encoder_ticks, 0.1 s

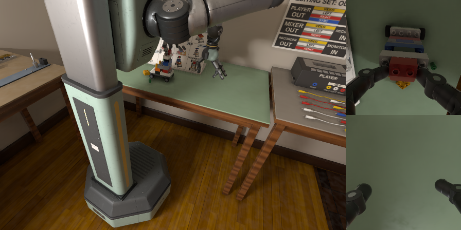R joints 115 45 -127 119 -65 6 -110, 461 -243 816, 0 0 -100, -1 -100 0, 76, tips 0 -48 145, 23 103 129, 0 46 146, -23 103 129. L joints 133 3 -117 120 -49 25 -143, 381 -26 916, 2 0 -100, -98 -19 -2, 30, tips 0 24 143, 23 -86 142, 0 -24 146, -23 -82 144. Torso joints 632. Base. Camera -510 -574 1299, 68 37 -63, 52 -85 7
3354,2558,606,3399,1305,2118,798,76,0,-48,145,23,103,129,0,46,146,-23,103,129,3561,2083,718,3412,1492,2332,418,30,0,24,143,23,-86,142,0,-24,146,-23,-82,144,632,0,0,2048

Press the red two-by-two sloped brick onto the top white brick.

3353,2558,606,3399,1305,2117,798,76,0,-48,145,23,103,129,0,47,146,-23,103,129,3564,2089,718,3414,1491,2336,415,35,0,27,143,23,-87,141,0,-26,146,-23,-82,144,632,0,0,2048
